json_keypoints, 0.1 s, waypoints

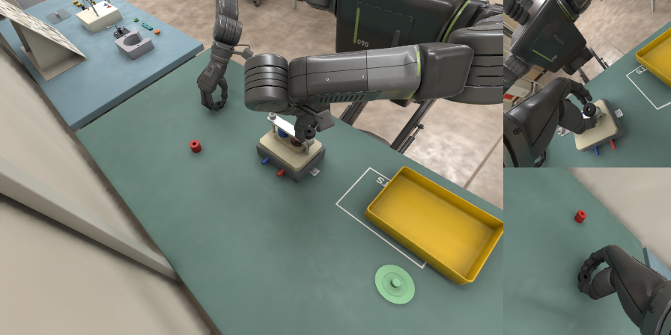R 472 -315 15, 0 0 -100, 100 -1 0, 21, tips 15 27 124, 23 63 126, 6 64 125, -11 43 56, -22 42 51. L 470 57 147, -1 -2 -100, 100 -1 -1, 34, tips 15 -22 124, 24 -71 125, 6 -71 125, -10 -40 63, -22 -39 58. Base. Camera 795 287 606, -31 -47 -83, -71 69 -13
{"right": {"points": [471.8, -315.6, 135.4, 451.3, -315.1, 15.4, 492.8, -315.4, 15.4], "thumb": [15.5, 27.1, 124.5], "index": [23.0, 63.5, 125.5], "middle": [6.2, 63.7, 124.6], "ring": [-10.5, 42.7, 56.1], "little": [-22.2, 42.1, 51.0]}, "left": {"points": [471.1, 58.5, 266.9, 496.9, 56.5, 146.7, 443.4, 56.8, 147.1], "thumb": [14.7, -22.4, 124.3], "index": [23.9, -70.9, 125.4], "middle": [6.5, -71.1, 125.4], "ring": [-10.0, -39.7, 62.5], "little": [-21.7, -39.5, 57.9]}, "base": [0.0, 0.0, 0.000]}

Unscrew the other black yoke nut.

{"right": {"points": [472.0, -315.3, 135.8, 458.6, -314.8, 15.7, 485.8, -315.0, 15.8], "thumb": [16.6, 50.2, 117.4], "index": [21.9, 54.2, 122.9], "middle": [6.0, 51.2, 119.2], "ring": [-9.8, 42.2, 55.8], "little": [-21.4, 40.8, 51.4]}, "left": {"points": [470.3, 57.0, 266.8, 490.8, 40.2, 146.8, 449.4, 74.2, 146.9], "thumb": [14.9, -22.9, 124.3], "index": [23.9, -70.6, 125.4], "middle": [6.6, -71.2, 125.5], "ring": [-10.0, -39.4, 64.8], "little": [-21.5, -38.9, 59.5]}, "base": [-0.6, 0.1, 0.000]}
